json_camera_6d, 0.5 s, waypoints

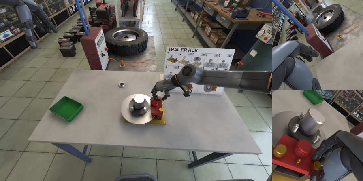R 136 42 649, 0 66 75, -96 -21 18, 23, tips 17 27 124, 25 66 124, 6 66 124, -13 40 66. L -314 -184 380, 0 66 75, 4 75 -66, 96, tips 17 13 122, 29 -106 123, 6 -107 125, -18 -107 121. Head -2 49. Camera 1481, 0 -66 -75
{"right": {"position": [0.136, 0.042, 0.649], "rotation": [-0.278, 0.723, -0.632, -0.960, -0.213, 0.180], "gripper": 0.023, "thumb": [0.017, 0.027, 0.124], "index": [0.025, 0.066, 0.124], "middle": [0.006, 0.066, 0.124], "ring": [-0.013, 0.040, 0.066]}, "left": {"position": [-0.314, -0.184, 0.380], "rotation": [0.999, -0.029, 0.025, 0.038, 0.751, -0.660], "gripper": 0.096, "thumb": [0.017, 0.013, 0.122], "index": [0.029, -0.106, 0.123], "middle": [0.006, -0.107, 0.125], "ring": [-0.018, -0.107, 0.121]}, "head": [-0.038, 0.851]}

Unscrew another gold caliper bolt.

{"right": {"position": [0.136, 0.041, 0.650], "rotation": [-0.272, 0.725, -0.633, -0.962, -0.206, 0.177], "gripper": 0.011, "thumb": [0.017, 0.031, 0.123], "index": [0.025, 0.062, 0.125], "middle": [0.006, 0.058, 0.124], "ring": [-0.013, 0.040, 0.066]}, "left": {"position": [-0.314, -0.185, 0.381], "rotation": [0.999, -0.029, 0.025, 0.038, 0.751, -0.660], "gripper": 0.096, "thumb": [0.017, 0.013, 0.122], "index": [0.029, -0.106, 0.123], "middle": [0.006, -0.107, 0.125], "ring": [-0.018, -0.107, 0.121]}, "head": [-0.037, 0.850]}
